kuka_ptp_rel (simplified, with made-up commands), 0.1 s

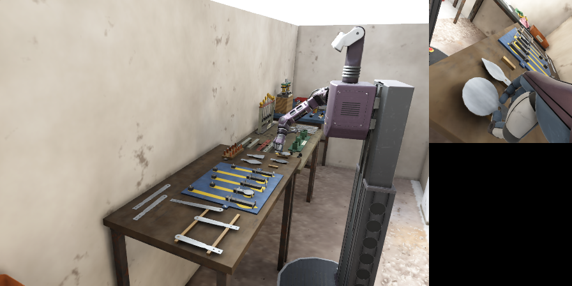R joints 27 81 -68 84 137 -52 -110, 321 -374 846, 1 6 -100, 19 98 6, 7, tips 15 25 90, 15 52 91, 5 37 56, -8 34 50, -18 34 45. Torso joints 742. Base. Camera 243 1307 1462, 27 -91 -32, -96 -29 1

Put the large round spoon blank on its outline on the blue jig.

GRIP(2.8)
